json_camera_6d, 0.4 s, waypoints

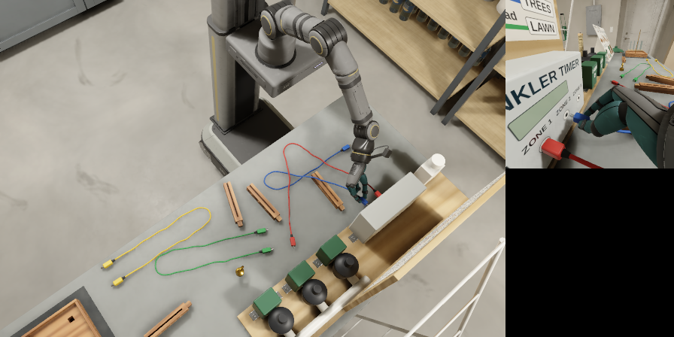R 349 93 1400, 39 83 39, -80 52 -30, 2, tips 13 30 104, 13 52 105, 6 38 53. Base. Camera 1350, 4 -43 -90
{"arm": {"position": [0.349, 0.093, 1.400], "rotation": [0.450, 0.199, -0.871, -0.802, 0.520, -0.295], "gripper": 0.002, "thumb": [0.013, 0.030, 0.104], "index": [0.013, 0.052, 0.105], "middle": [0.006, 0.038, 0.053]}, "base": [0.000, 0.000, 0.000]}

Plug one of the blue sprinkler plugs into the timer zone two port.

{"arm": {"position": [0.354, 0.099, 1.396], "rotation": [0.464, 0.227, -0.856, -0.802, 0.519, -0.297], "gripper": 0.000, "thumb": [0.014, 0.044, 0.099], "index": [0.015, 0.037, 0.100], "middle": [0.006, 0.038, 0.052]}, "base": [0.000, 0.000, -0.001]}
